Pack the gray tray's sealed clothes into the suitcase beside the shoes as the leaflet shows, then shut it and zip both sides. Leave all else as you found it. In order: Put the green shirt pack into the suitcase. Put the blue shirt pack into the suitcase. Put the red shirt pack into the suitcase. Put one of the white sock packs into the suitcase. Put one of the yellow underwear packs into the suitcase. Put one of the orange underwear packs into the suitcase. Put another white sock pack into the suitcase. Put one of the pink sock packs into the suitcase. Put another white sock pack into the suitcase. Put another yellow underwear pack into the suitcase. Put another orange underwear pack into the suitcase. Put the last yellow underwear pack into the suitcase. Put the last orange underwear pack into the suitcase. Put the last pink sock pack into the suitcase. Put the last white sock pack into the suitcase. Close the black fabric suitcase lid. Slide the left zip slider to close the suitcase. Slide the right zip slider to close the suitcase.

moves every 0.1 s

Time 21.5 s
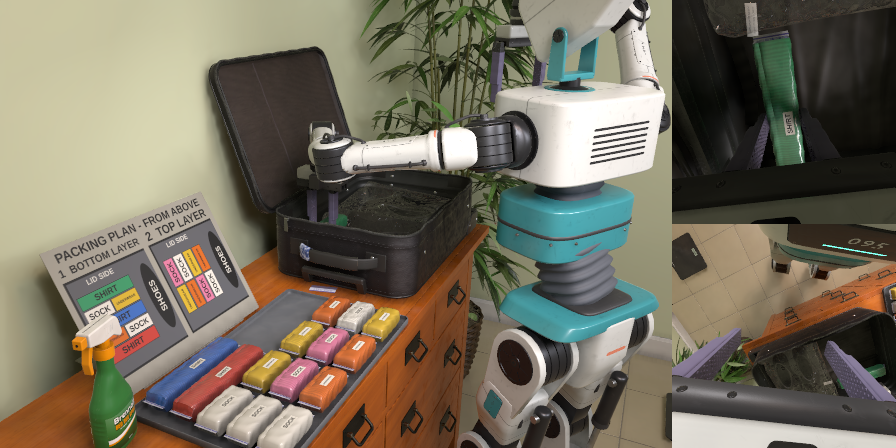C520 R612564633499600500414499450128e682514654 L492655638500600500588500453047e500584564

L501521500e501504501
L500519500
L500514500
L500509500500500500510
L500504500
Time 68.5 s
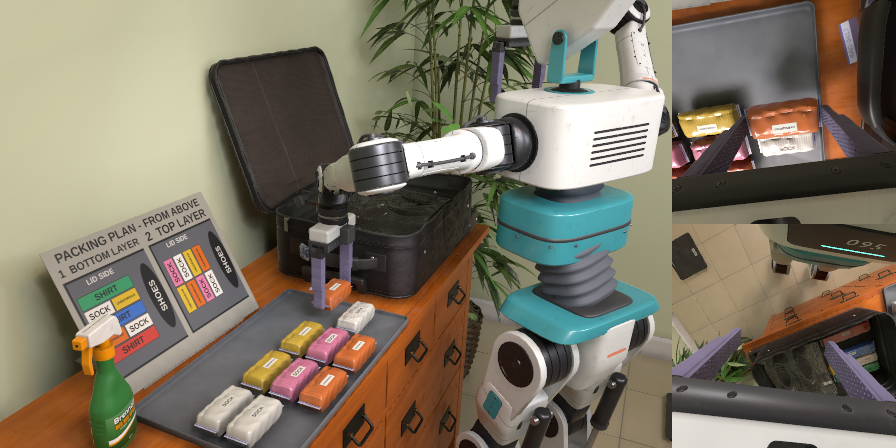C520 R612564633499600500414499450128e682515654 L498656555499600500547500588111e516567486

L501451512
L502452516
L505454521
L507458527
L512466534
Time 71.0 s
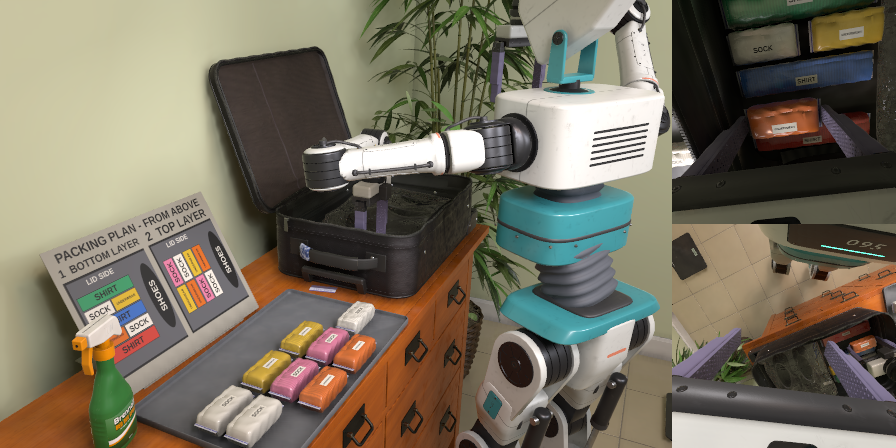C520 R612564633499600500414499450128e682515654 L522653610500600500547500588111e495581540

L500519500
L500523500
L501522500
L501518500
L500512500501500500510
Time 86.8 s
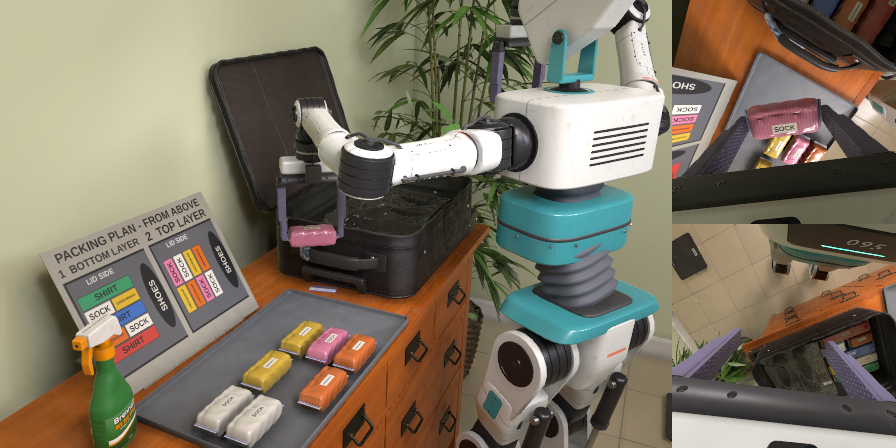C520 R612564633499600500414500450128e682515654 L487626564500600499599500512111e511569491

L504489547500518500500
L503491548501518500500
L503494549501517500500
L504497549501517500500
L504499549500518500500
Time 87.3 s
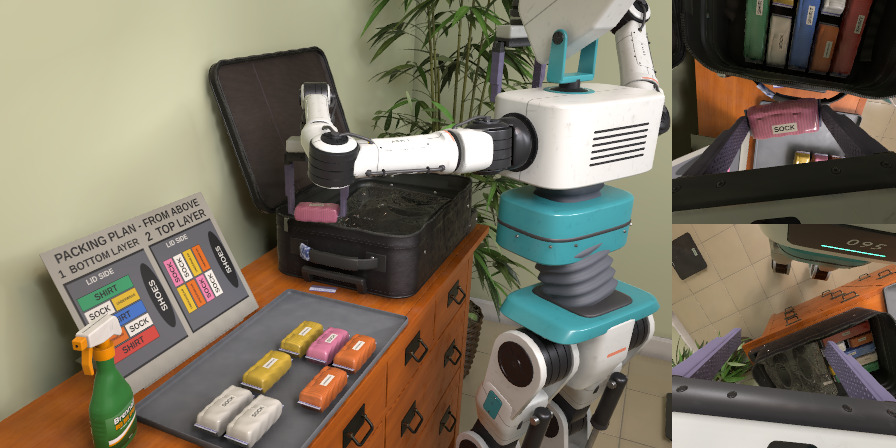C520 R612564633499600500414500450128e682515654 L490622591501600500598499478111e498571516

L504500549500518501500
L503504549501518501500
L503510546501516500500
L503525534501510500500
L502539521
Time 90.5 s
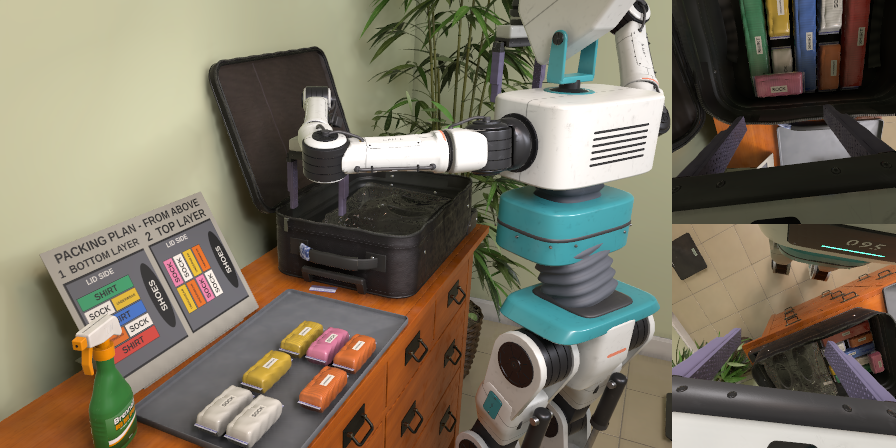C520 R612564633499600500414499450128e682515654 L489627606500600500591500459118e495574530

L487500449500484499500
L487501449499485499500
L487502449499485500500
L488505450500484500500
L487507450500484500500
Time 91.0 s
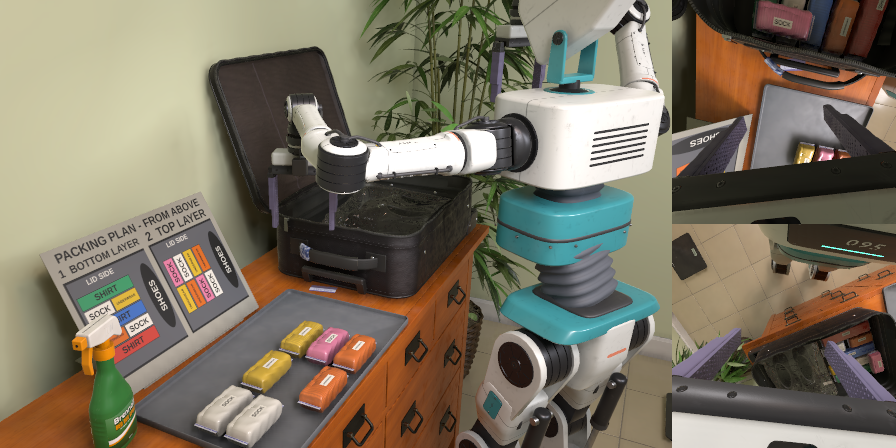C520 R612564633499600500414499450128e682515654 L481627575500600501600500491118e503571504

L487509450499485500503
L487511450499485500500
L487512450500484500500e525495469
L488513450500484500500e524496474
L487513451500485500500e523497477
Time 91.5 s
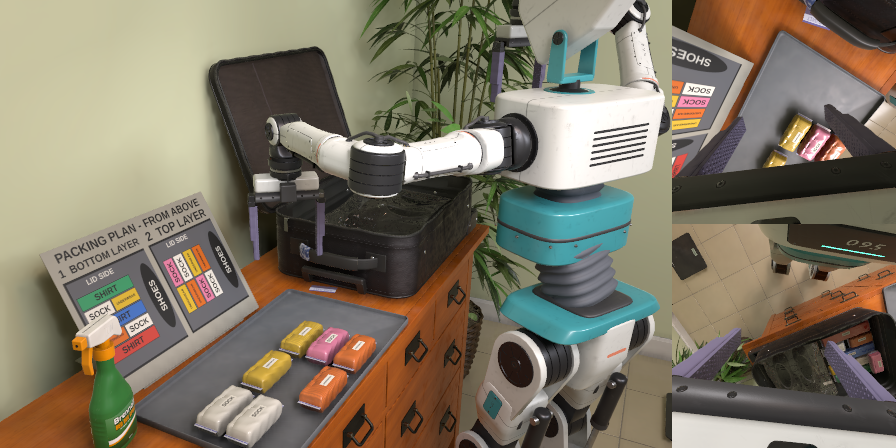C520 R612564633499600500414499450128e682515654 L474633548500600501598500521121e517567486

L487513451499485500500
L487513451500485500500
L488514451500484500500
L488513451499484500500
L487513451499485500500
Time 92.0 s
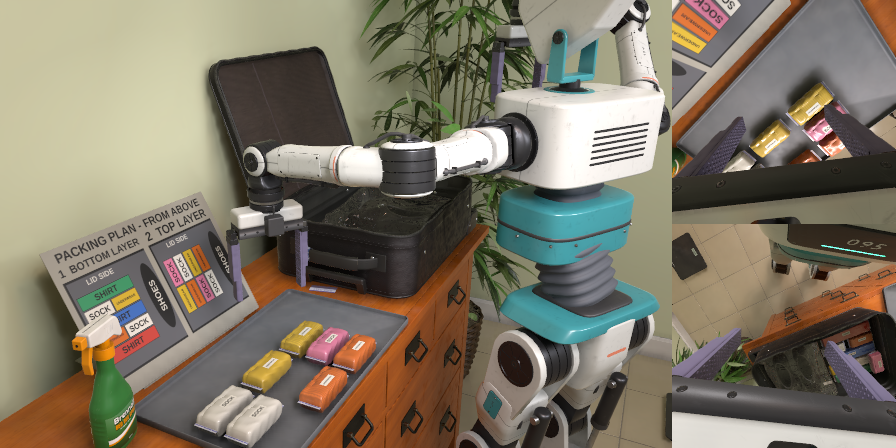C520 R612564633499600500414499450128e682515654 L467641521500600500587500549121e527565477

L487513451500485500500e512502492
L487513450500484501500e508505494
L487513450499484501500
L487513451499485500500
L487513452499485500500
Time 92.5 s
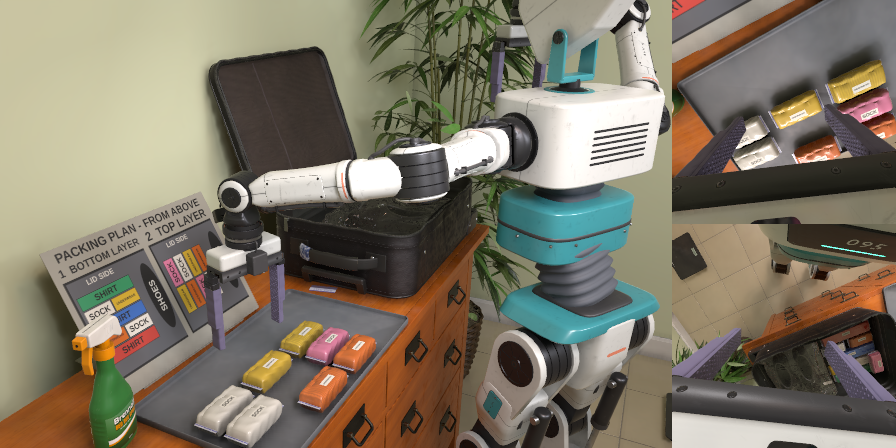C520 R612564633499600500414499450128e682515654 L459648493501600500569499572121e530566475

L487513452500485501500
L488513452500485501500
L489512457499486501500e491512505
L491509467499489501500e489510506
L495505481e493504504
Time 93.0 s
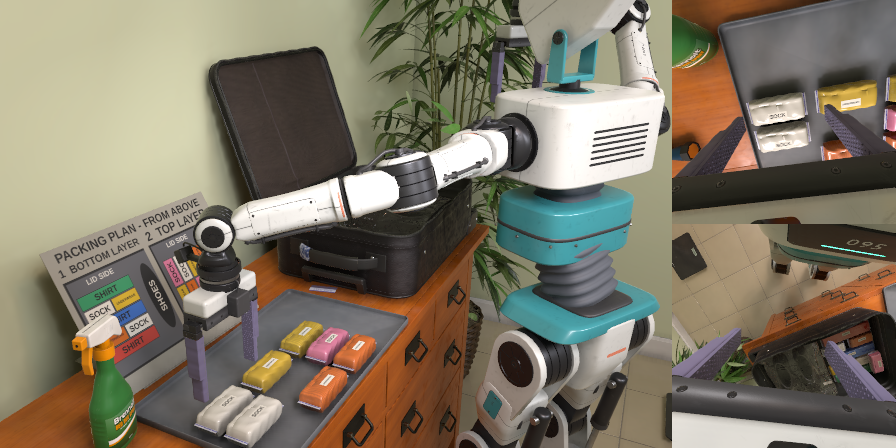C520 R612564633499600500414499450128e682515654 L453654471500600501549499587121e526570477

L498501494499499500500e498501502
hold
hold
L499511500
L499521500
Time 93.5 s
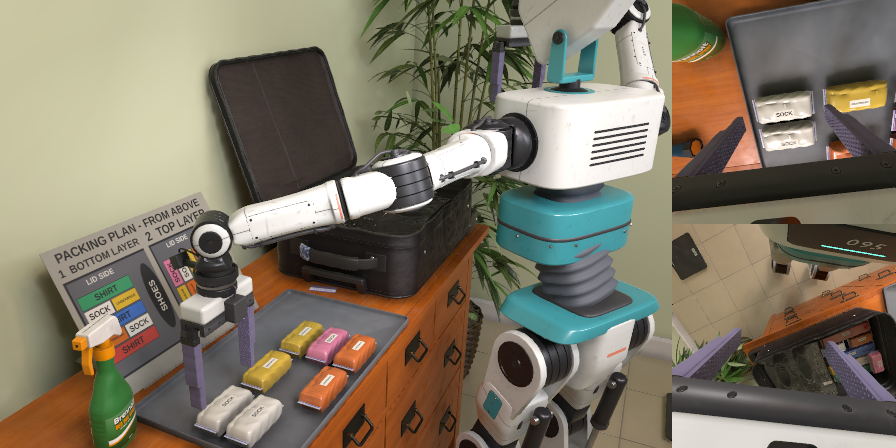C520 R612564633499600500414499450128e682515654 L453655468500600500547500588121e524571478

L499524500
L500522500
L500519500
L500516501
L500510500
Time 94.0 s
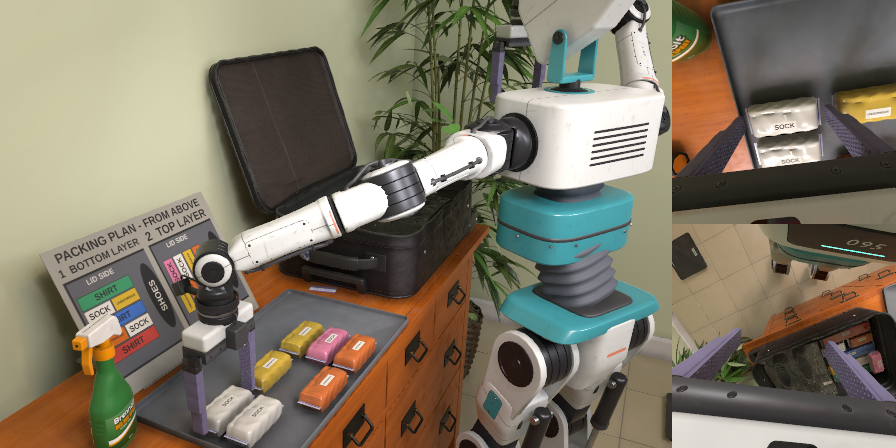C520 R612564633499600500414499450128e682515654 L452667468500600500547500588121e522575481

hold
hold
L500500500500500500460
L500500500500500500460
L500500500500500500460
hold
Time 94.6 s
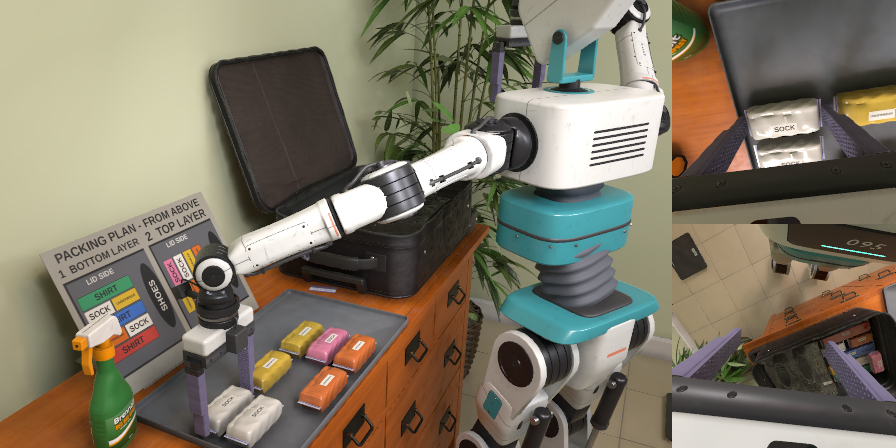C520 R612564633499600500414499450128e682515654 L452669468500600500547500588111e521576481

L500500500500500500490
L500500500500500500490
L500497500500500500490
L500482500
L501466503e510488491
L505461515500503500500
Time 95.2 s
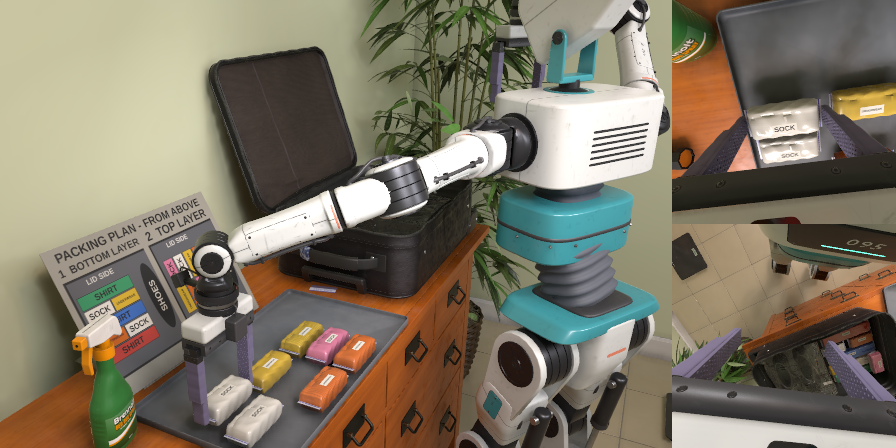C520 R612564633500600500414500450128e682515654 L452662468500600500547500588111e524573479

L509466530500506500500
L512475541500510500500
L513482547501513499500
L514485549501515499500e507495496
L514486550501515499500e503499498
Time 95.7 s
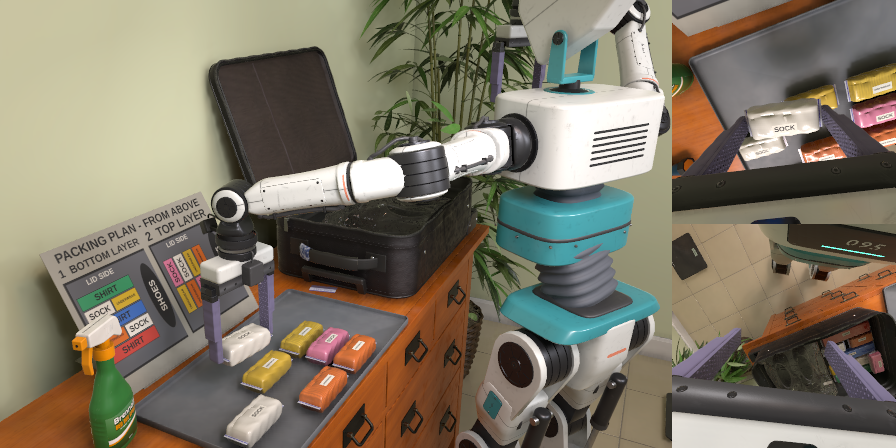C520 R612564633500600500414500450128e682515654 L458649487500600499561501579111e531565474

L514486549501515499500
L513486549500515499500
L514486549500515500500
L514486550501514500500
L514486549501514499500e488503508
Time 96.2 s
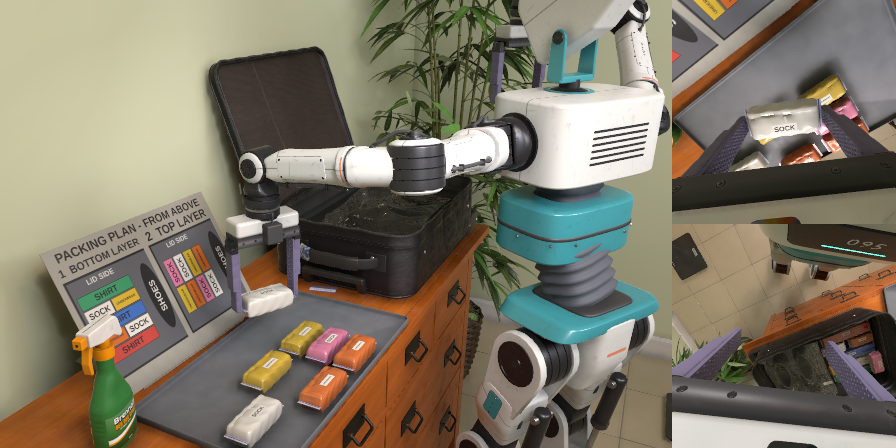C520 R612564633500600500414500450128e682515654 L467640517499600499583501556111e529563476

L513486549501515499500e484504511
L513486549500515500500e482505513
L514486549500515500500
L514486549501515499500
L514486549501514499500
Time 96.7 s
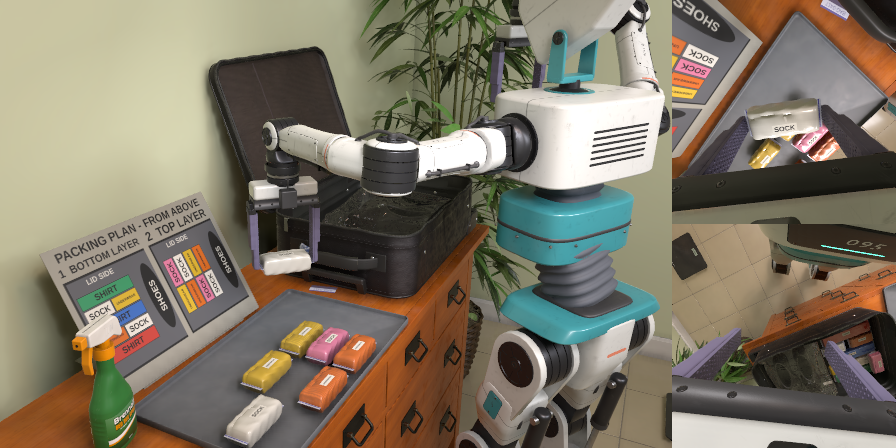C520 R612564633499600500414500450128e682515654 L474633541499600500594501533111e519566484

L513486549500514500500
L513487549500515500500
L514488549500515499500
L514489550500515500500
L514492550500514500500
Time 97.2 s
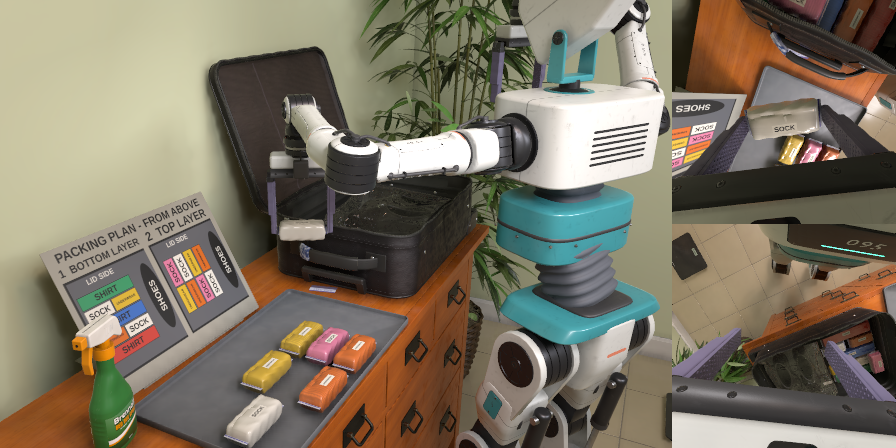C520 R612564633500600500414500450128e682515654 L482625571500600500600500502111e505570501

L514494550501514500500
L514496551501515500500
L514499551500515500500e484506547
L514500551500515500500e488503548
L514501551501515500500
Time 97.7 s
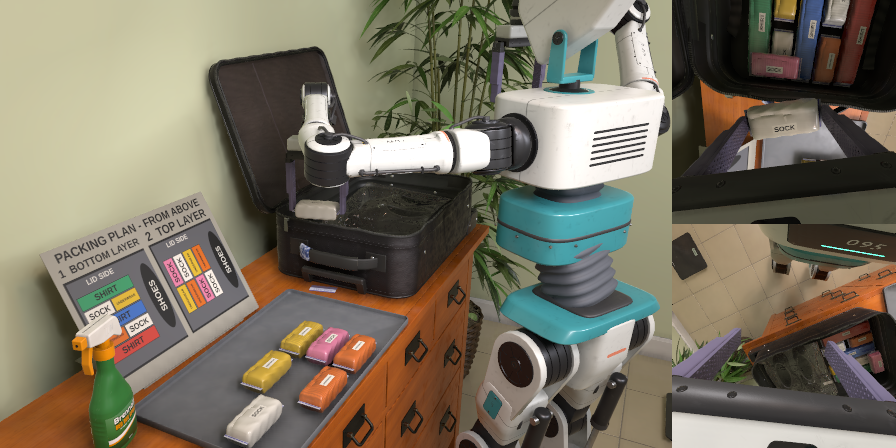C520 R612564633499600500414500450128e682515654 L489624596500600499597500477111e496573527

L514505550501514500500
L513511548501514500500
L512521544501511501500
L510531537501506501500
L507536524501503500500
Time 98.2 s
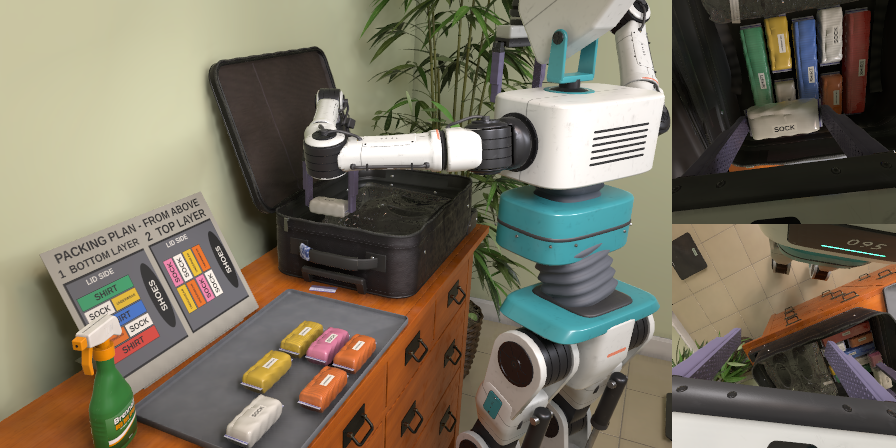C520 R612564634499600500414500450128e682515654 L497633624500600499589500454111e495578550

L503535511
L501522503
L500507500
hold
hold
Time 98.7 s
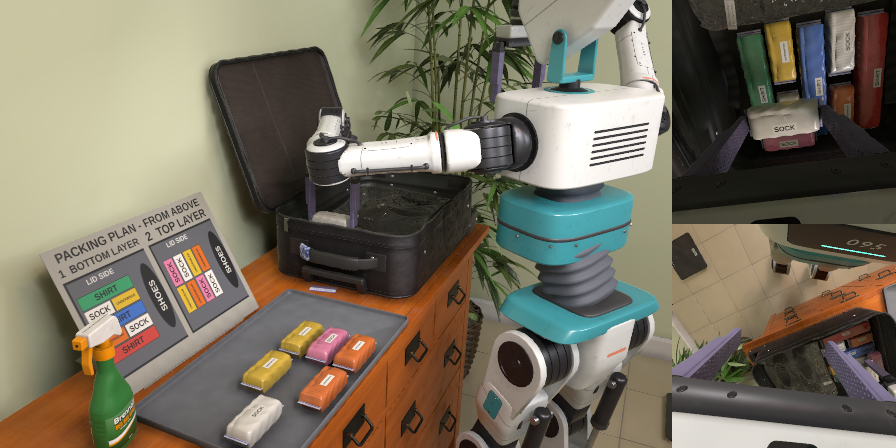C520 R612564633499600500414500450128e682515654 L498642627500600500588500453111e496582552

L499509499
L499519499
L500524499
L500523499
L500518500
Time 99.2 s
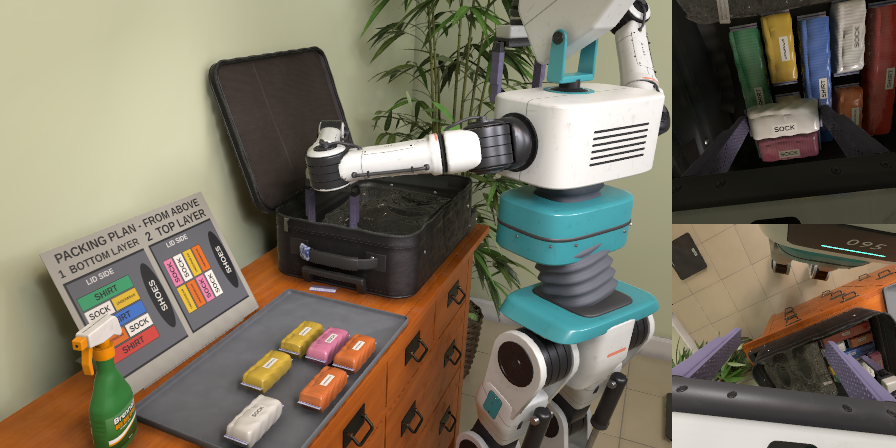C520 R612564633499600500414499450128e682515654 L498652627500600500588500453111e497585552

L500511500500500500510
L500506500500500500507
hold
hold
L500496500
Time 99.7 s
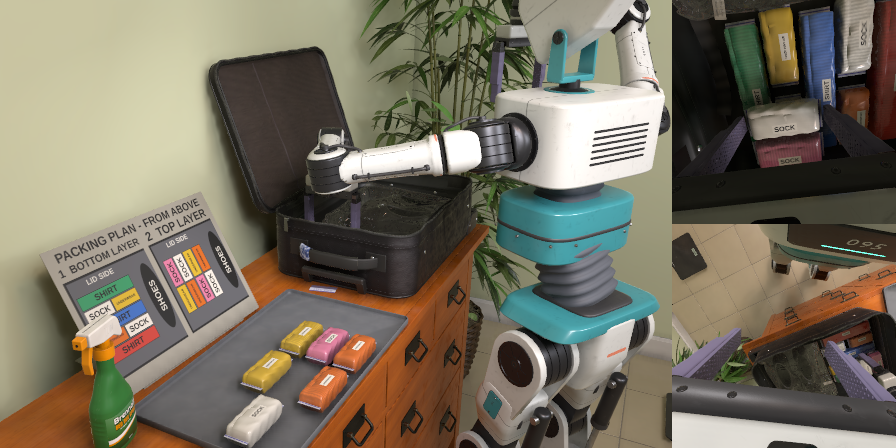C520 R612564633499600500414499450128e682515654 L498655627500600500588500453118e497586552

L500481500500498500500
L500464499500495500500
L499455493500490500500
L498455485500485500500
L496462474499482500500
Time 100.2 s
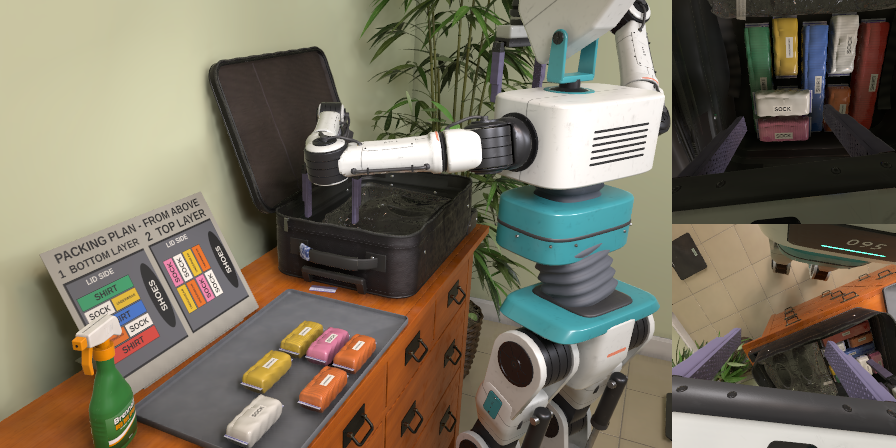C520 R612564633499600500414499450128e682515654 L497637624500600501594500467118e495580549

L495472463499481500500
L494482456500481500500
L494490453500481499503
L494496451499481499500
L493499451499482499500
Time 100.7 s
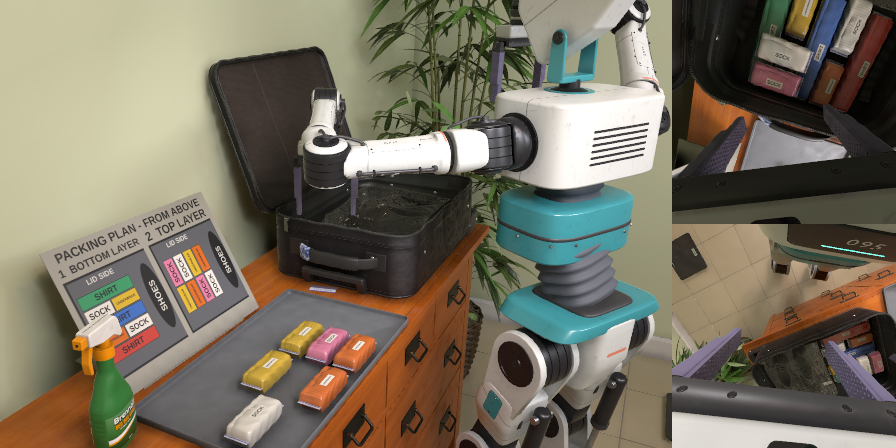C520 R612564633499600500414499450128e682515654 L494627600500600501600500503118e496575526

L493501450499482499500
L494501450499482500500
L494504451500481500500
L493508452500481499500
L493513453499482499500e525491459
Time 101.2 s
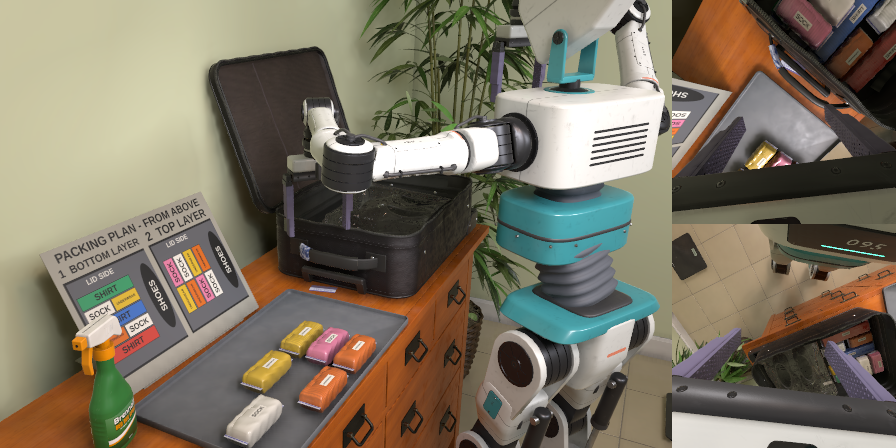C520 R612564633499600500414499450128e682515654 L490629573500600501593500538121e506569499

L494517454499482500500e526492465
L494520455500481500500e528492467
L494523456500481500500e528490471
L494526457500482500500
L494526458499482500500
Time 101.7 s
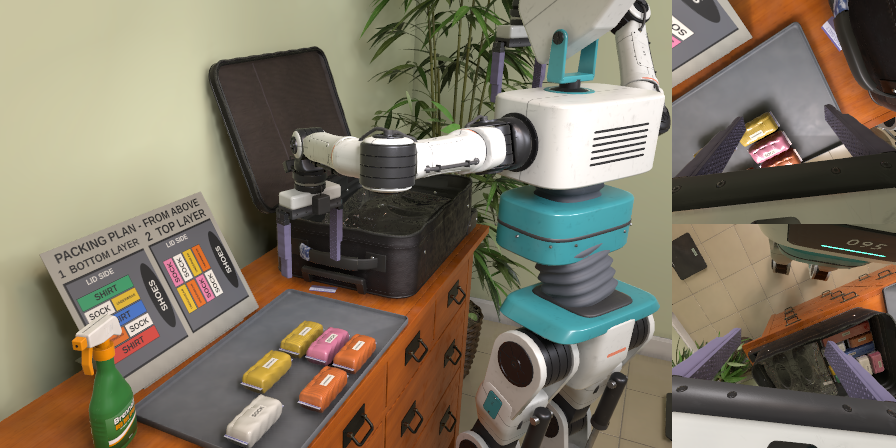C520 R612564633499600500414499450128e682515654 L487641548500600500574499568121e521564482

L494526459499482500500
L494526459500482500500
L495523462500483500500
L496519469500486501500
L498511483500492501500
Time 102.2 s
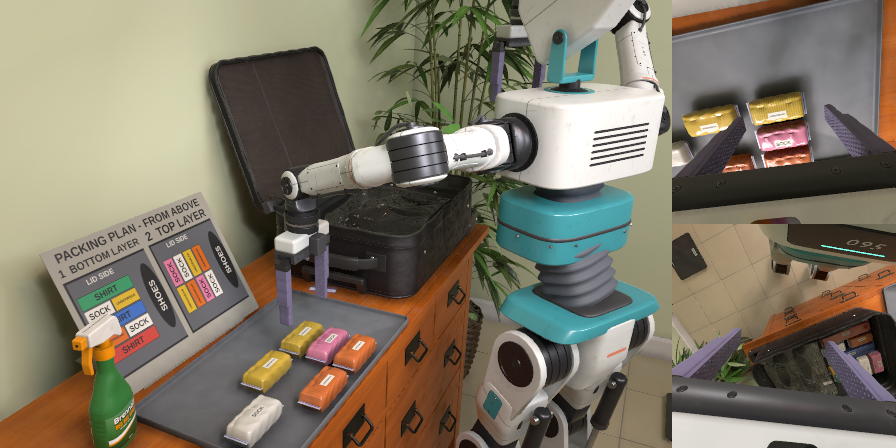C520 R612564633499600500414499450128e682515654 L484653529501600500550500586121e530560475

hold
hold
L500500500
L500502500e499505500
L499510500
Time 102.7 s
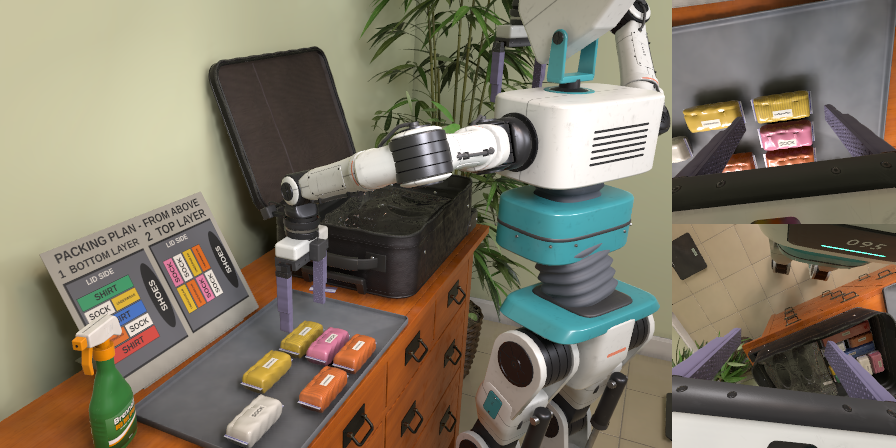C520 R612564633499600500414499450128e682515654 L483655526500600500546500589121e531560475

L499520500
L499524500
L499522500
L500519499
L500516500
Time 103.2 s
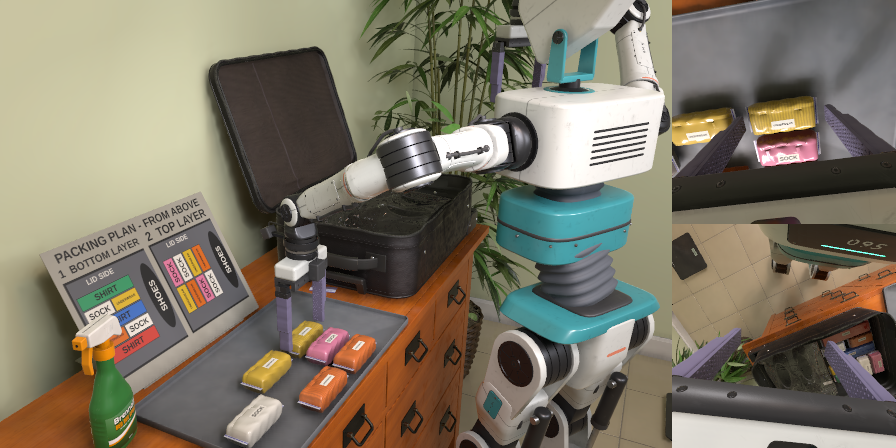C520 R612564633499600500414499450128e682515654 L483666526500600500547500589121e527562477

L500510500
hold
hold
L500499500500500500460
L500500500500500500460
L500500500500500500460
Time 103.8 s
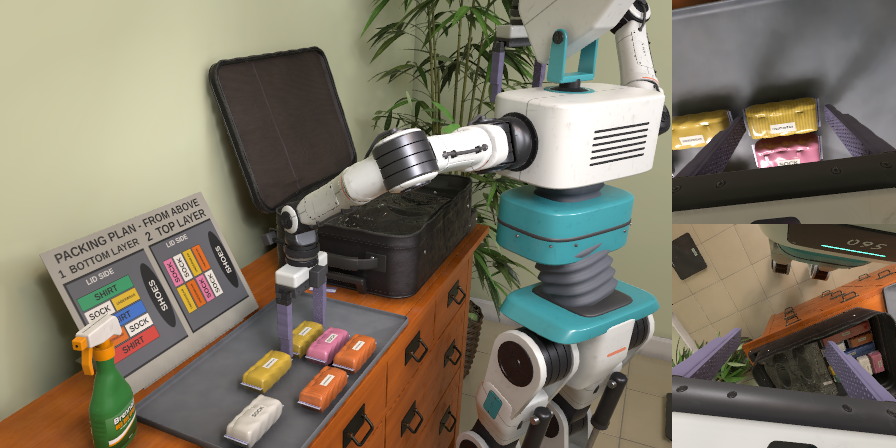C520 R612564633499600500414499450128e682515654 L483669526500600500546500589121e526562478

hold
L500500500500500500460
L499500500500500500490
L500497500500500500490
L500480501500500500490e509498494
L501463502500501500500e513498492
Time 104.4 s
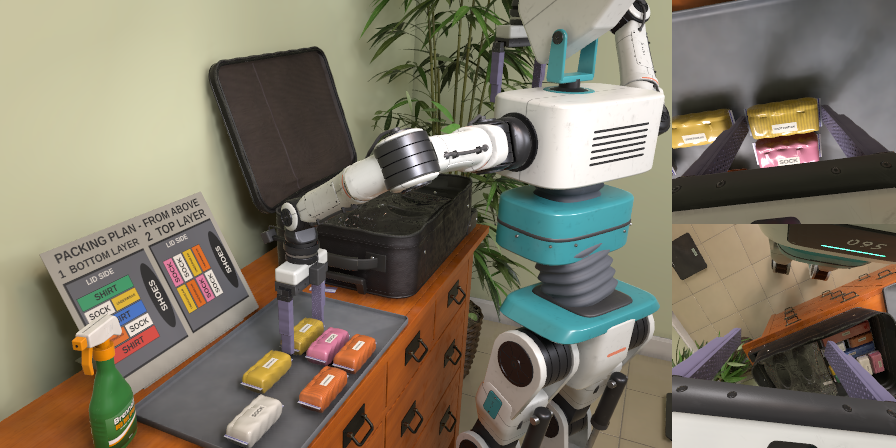C520 R612564633500600500414500450128e682515654 L483666526500600500547500589111e527562477

L503457512500504500500
L504460524500508500500
L506467533499513499500
L507472537499518499500
L507474538500519499500
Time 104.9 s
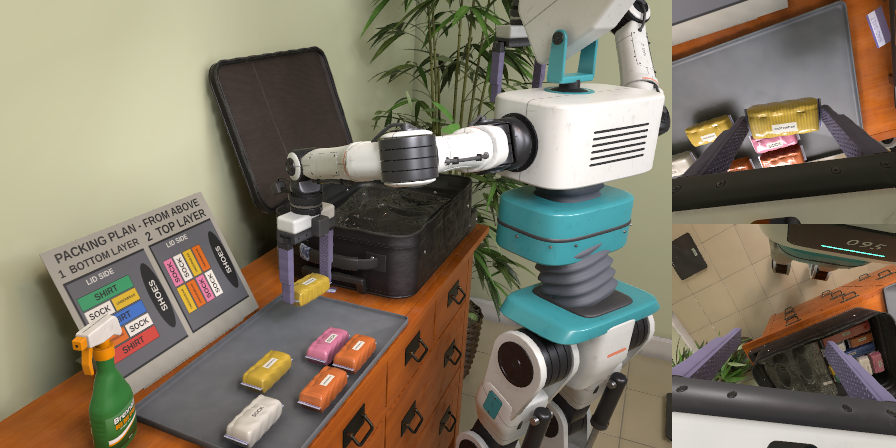C520 R612564633500600500414500450128e682515654 L485645539500600499563501578111e526561478

L507474539501519500500
L507474539500519500500e477513518
L507475539500518500500
L507477541500518500500
L508480542500519499500
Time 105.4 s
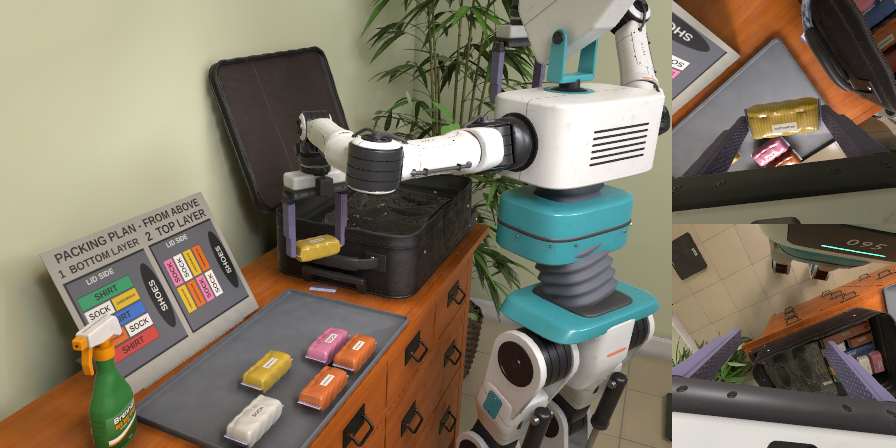C520 R612564633499600500414500450128e682515654 L490631561499600500586501551111e513567490

L508483543500519499500
L508486544500518500500
L508491545501518500500
L508495546501519500500
L508498546500519500500
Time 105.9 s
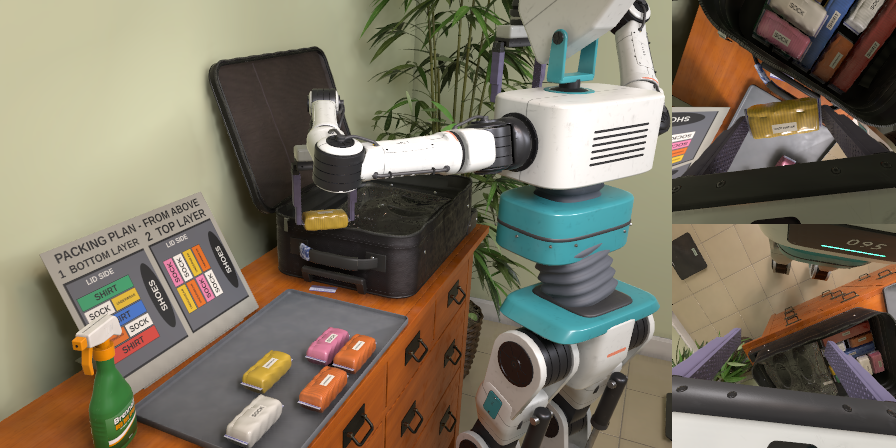C520 R612564633499600500414500450128e682515654 L494625585500600500599500517111e500572512

L508500546500518500500
L508500547501518501500
L509500547501519501500
L509501546501519500500
L508502546501518500500
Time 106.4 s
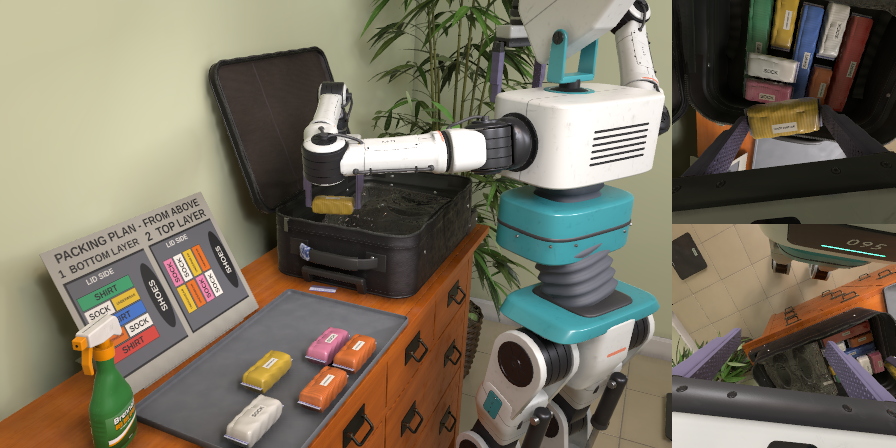C520 R612564633499600500414500450128e682515654 L499625611500600499598499481111e495576539

L508505546501518500500
L508510545501518501500e505502543
L508518543501514501500e507504539
L507525540501509501500e508506533
L505533529501504500500e507510522
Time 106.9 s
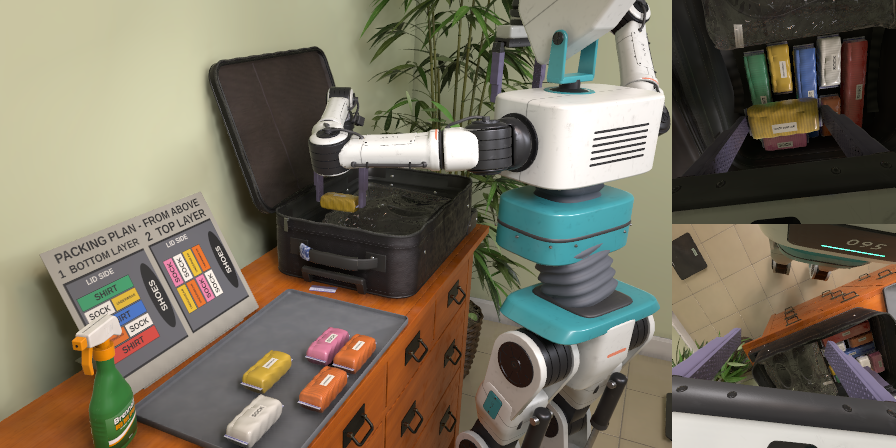C520 R612564633499600500414500450128e682515654 L504633635500600499589500454111e498579562

L502534516e505513511
L500522506
L500508501
hold
hold
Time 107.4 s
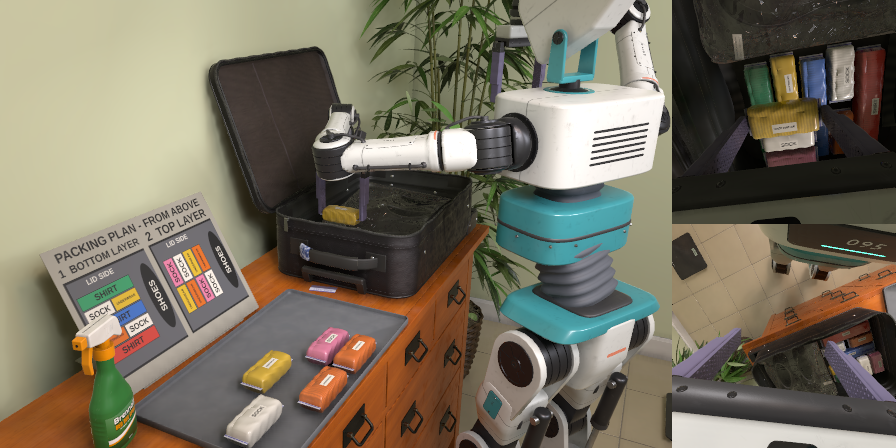C520 R612564633499600500414500450128e682515654 L505642639500600500588500453111e499583565

L499509499
L498519498
L498524498
L500522499
L500517500
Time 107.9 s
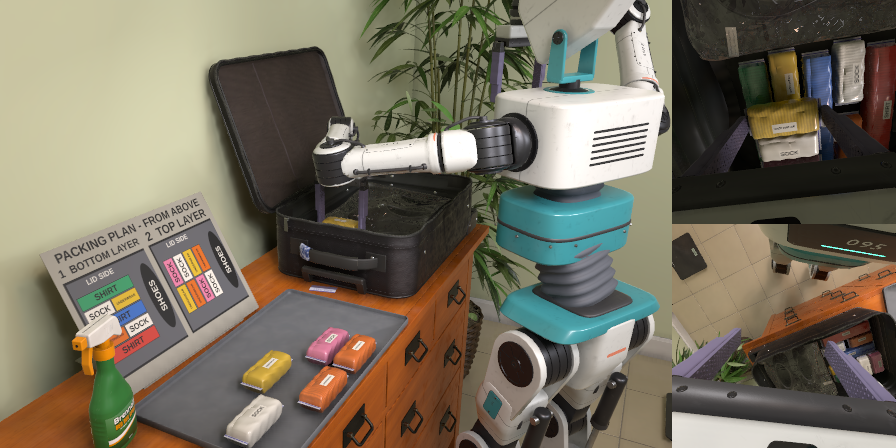C520 R612564633499600500414499450128e682515654 L504652639500600500589500454111e500586564

L500512500500500500510
L500506500500500500507
hold
hold
L500497500
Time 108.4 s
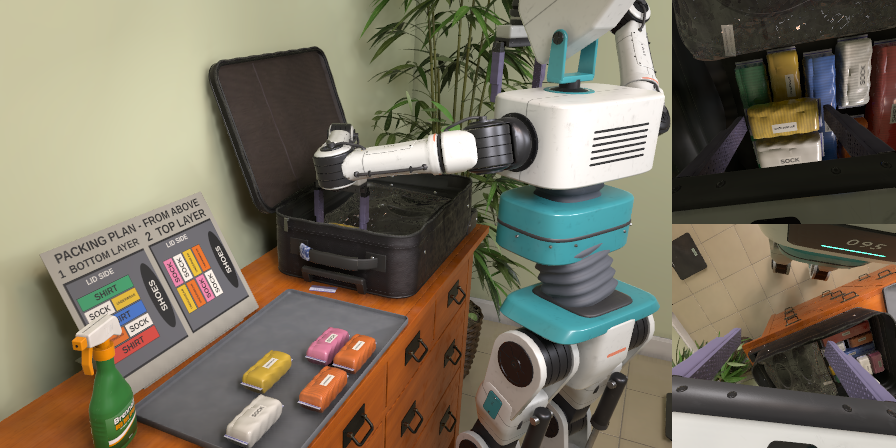C520 R612564633499600500414499450128e682515654 L504655639500600500589500454118e500587564

L500481500500499500500
L500463498500496500500
L501455489500491500500
L502456478500486500500
L502464465500483500500
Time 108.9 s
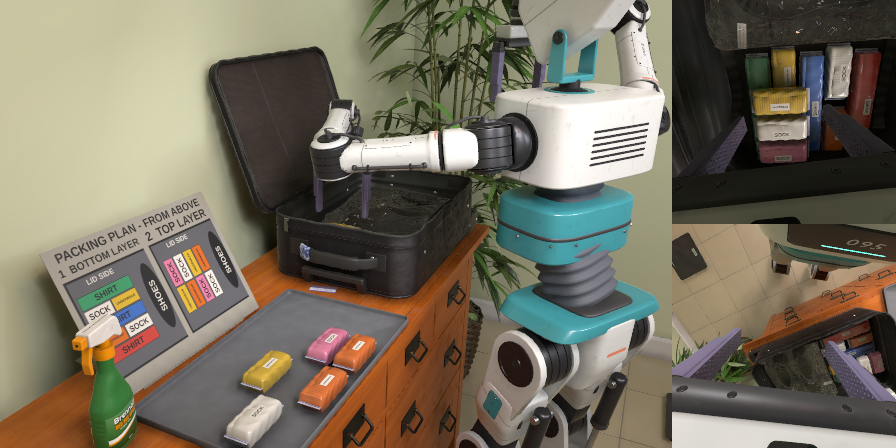C520 R612564633499600500414499450128e682515654 L505637634500600501594501466118e498581560

L502475454499482500500
L502486448499483499500
L503493446499483499500
L503497445499483499500
L503499445499482499500
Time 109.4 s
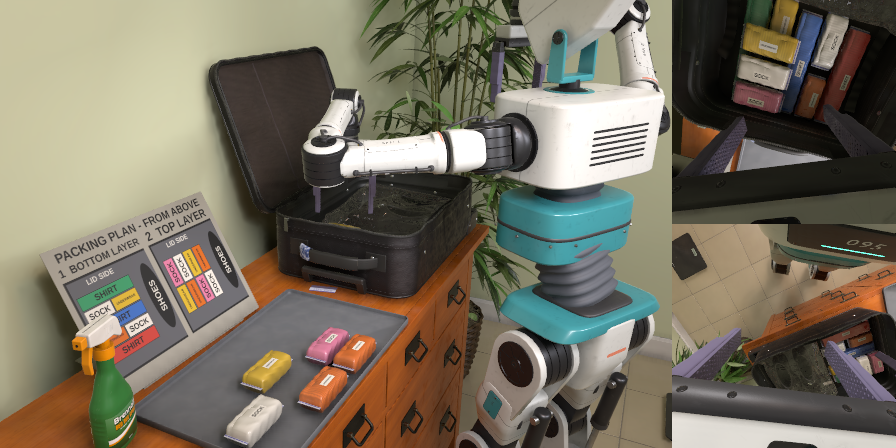C520 R612564633499600500414499450128e682515654 L505629610499600501600501495118e495577533

L503501444499482499500
L503501445499483499503
L503501445499483499500
L503501445499483499500
L504503445499483499500
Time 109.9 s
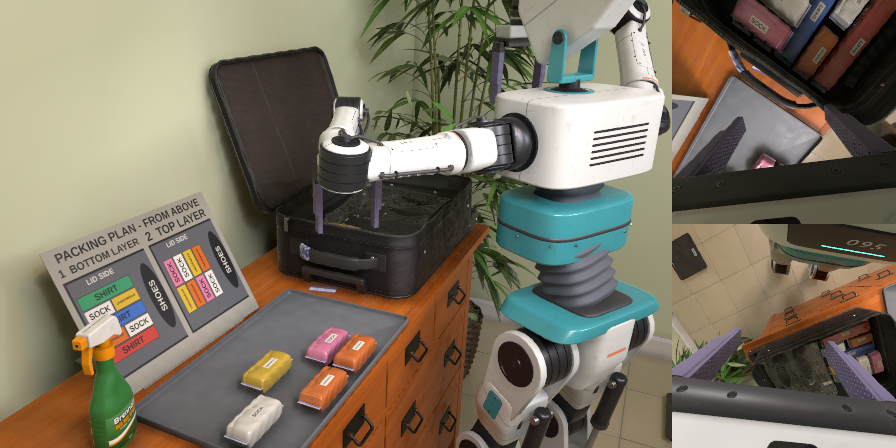C520 R612564633499600500414499450128e682515654 L507629576500600501595500531121e505569501

L504507446499483499500e539484447
L503512447499483500500e544485452
L502516448500483500500e549486457
L502520449500483500500
L502522451500483500500
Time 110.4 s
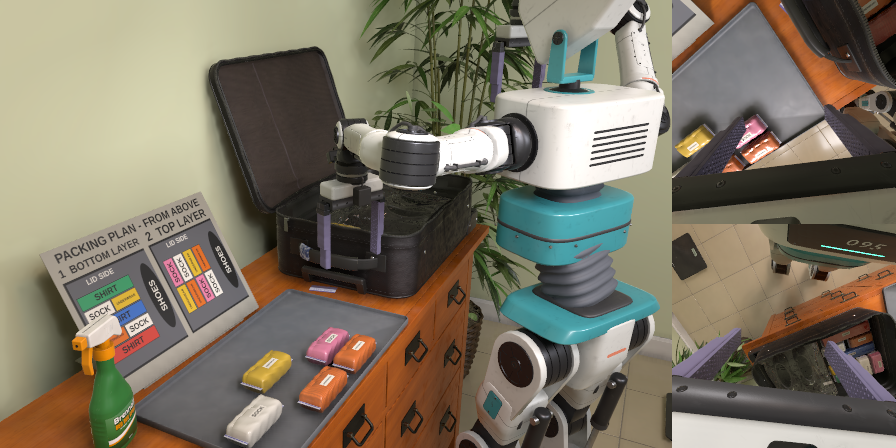C520 R612564633499600500414499450128e682515654 L508636547500600501580500560121e530561475

L503524452499483499500
L503525452499483500500e542491484
L502526452499483500500e541494485
L502525454500483500500e536497490
L502522459500485500500e528499494
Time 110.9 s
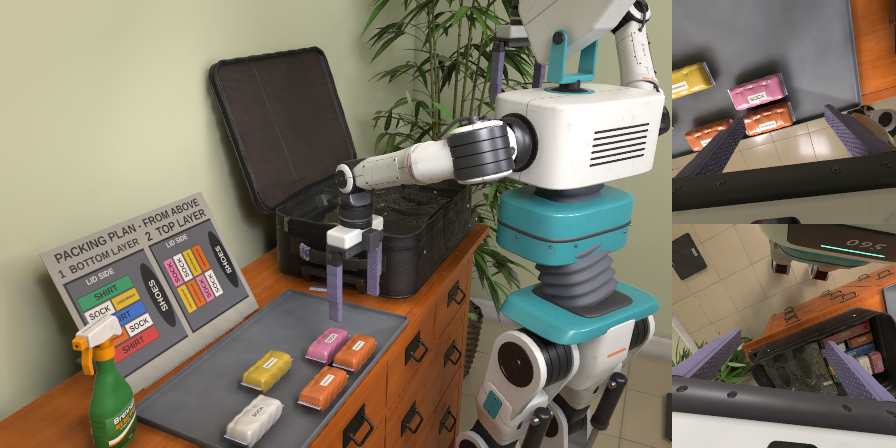C520 R612564633499600500414499450128e682515654 L509650521500600501556499583121e553556466

L501518467499488500500e522500494
L501510481499493501500e510500499
hold
hold
hold
